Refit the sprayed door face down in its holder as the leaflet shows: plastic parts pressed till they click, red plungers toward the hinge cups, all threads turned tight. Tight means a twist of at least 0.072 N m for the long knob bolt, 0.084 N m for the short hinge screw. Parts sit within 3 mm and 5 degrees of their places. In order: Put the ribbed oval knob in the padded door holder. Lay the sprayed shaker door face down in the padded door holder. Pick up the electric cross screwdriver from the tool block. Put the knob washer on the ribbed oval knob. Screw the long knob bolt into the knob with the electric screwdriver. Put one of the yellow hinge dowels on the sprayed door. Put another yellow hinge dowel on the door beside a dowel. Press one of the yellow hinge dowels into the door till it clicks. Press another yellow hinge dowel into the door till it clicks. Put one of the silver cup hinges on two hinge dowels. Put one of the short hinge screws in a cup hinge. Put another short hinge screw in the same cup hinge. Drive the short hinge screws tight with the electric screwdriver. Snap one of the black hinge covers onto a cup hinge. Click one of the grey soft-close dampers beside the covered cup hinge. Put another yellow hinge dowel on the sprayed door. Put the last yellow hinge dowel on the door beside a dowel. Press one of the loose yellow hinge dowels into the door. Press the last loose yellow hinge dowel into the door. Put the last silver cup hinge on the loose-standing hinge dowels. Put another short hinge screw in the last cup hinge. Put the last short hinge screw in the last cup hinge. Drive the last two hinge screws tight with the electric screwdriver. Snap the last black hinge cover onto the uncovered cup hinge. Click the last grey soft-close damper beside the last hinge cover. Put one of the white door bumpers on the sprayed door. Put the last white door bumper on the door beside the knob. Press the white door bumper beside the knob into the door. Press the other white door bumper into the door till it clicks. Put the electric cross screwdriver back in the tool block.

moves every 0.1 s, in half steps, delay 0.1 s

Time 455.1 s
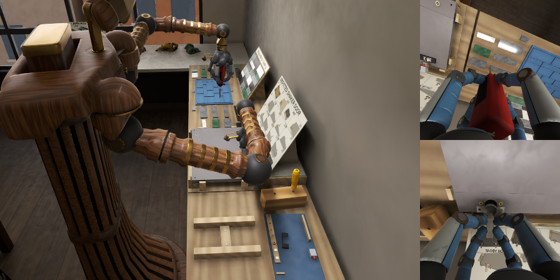C535 R552747562521598500564486576020t500479677i520503677m502519677r481497677e536678456 L515706701498600500407498538035t500529676i527498676m499475676r473501676e413621684

R495502498500498489500t502509495 Lt499479488
R495508498t502509495 Lt499479488
R495510498t502508496 Lt499479488
R493506498t502508496 Lt499479488
R492502496t502508496e501496504 Lt499479488
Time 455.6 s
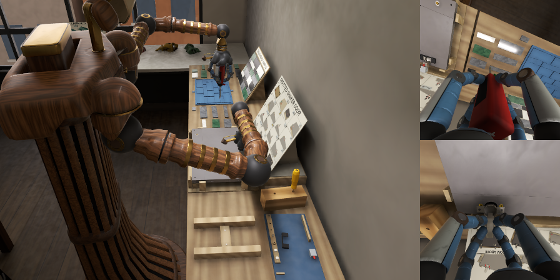C535 R551749562526596501562482576020t500479677i520503677m502519677r481497677e536679456 L515706701498600500407498538035t500529676i527498676m499475676r473501676e413621684

R492500496501500502500t502509495 Lt499479488
R495500498501500504500t502509495 Lt499479488
R497500499500500506500t502508495 Lt499479488
R501500497500500506500t502508496 Lt499479488
R501500497500500506500t502508496 Lt499479488
